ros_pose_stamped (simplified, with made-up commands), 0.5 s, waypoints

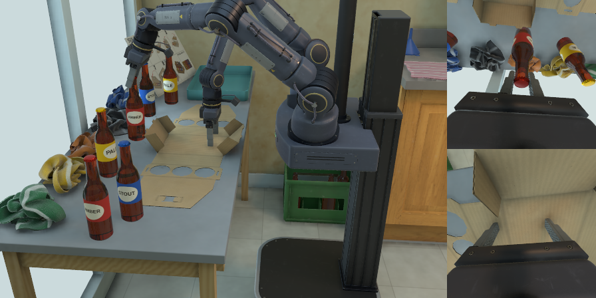R 408 -47 14, 0 0 -100, 4 100 0, 100. L 665 57 250, 38 -2 -92, 3 100 -1, 29. Base. Camera 177 1523 719, 11 -90 -43, -99 -12 -1
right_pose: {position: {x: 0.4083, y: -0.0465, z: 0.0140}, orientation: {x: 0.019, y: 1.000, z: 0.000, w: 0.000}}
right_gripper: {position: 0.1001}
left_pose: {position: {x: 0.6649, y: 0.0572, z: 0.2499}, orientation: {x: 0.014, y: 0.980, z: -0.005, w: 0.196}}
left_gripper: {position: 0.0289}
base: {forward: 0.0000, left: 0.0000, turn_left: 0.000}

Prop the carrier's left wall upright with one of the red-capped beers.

right_pose: {position: {x: 0.4083, y: -0.0458, z: 0.0131}, orientation: {x: 0.015, y: 1.000, z: 0.001, w: 0.003}}
left_pose: {position: {x: 0.6271, y: 0.0581, z: 0.2158}, orientation: {x: 0.017, y: 0.982, z: -0.001, w: 0.190}}
left_gripper: {position: 0.0000}
base: {forward: 0.0002, left: 0.0002, turn_left: 0.001}
